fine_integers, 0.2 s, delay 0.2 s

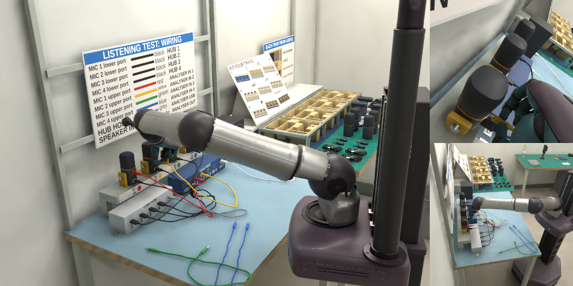R 640 -275 130, 14 -3 -99, -23 -97 0, 0, tips 17 37 105, 19 54 107, 6 45 63, -10 43 56, -22 42 51. Base. Camera 62 1009 729, 26 -90 -35, -96 -27 -4
63960,-27495,13002,30952,-3684,2252,0,1716,3699,10526,1880,5441,10749,630,4459,6289,-991,4298,5624,-2163,4168,5095,0,0,0

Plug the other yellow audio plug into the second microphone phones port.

64896,-27631,13069,30746,-4590,2270,50,1976,5180,9737,2282,3934,9648,628,4462,6283,-1015,4247,5589,-2111,4120,5156,13,-2,3
